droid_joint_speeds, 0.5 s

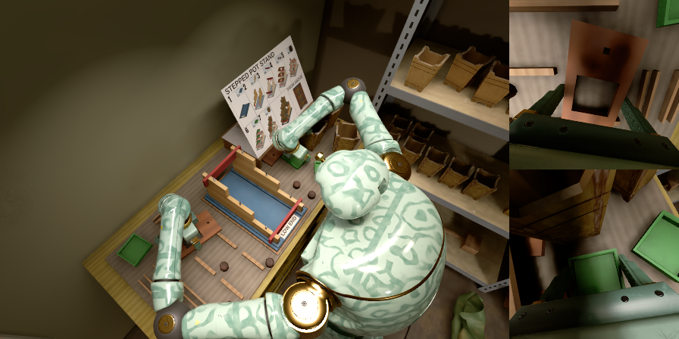R joints 126 44 -117 121 135 -126 37, 451 -288 837, -7 -50 -87, -99 14 0, 85. L joints 97 46 -75 98 126 -122 -11, 564 245 838, 0 0 -100, 97 -24 0, 99. Torso joints 166. Base. Camera 148 371 1739, 37 -44 -82, -79 -61 -3

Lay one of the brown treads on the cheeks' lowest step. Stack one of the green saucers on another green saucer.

[0.06, -0.02, -0.01, 0.00, 0.08, -0.02, 0.01, 0.32, 0.05, 0.01, -0.01, 0.01, 0.06, -0.03, 0.02, 0.19, 0.000, 0.000, 0.000, 0.000]
